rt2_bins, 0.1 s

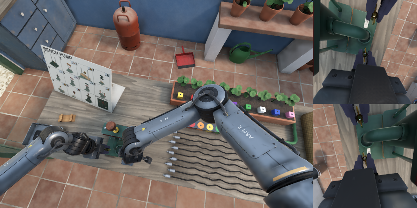R 282 127 88, 10 27 -96, 94 -34 0, 15. L 325 228 90, -9 -26 -96, -94 34 -1, 15. Base. Camera 215 -12 880, 35 -8 -93, -21 -98 0

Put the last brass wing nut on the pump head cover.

0 128 127 146 128 128 128 255 128 128 147 129 129 130 255 128 128 128
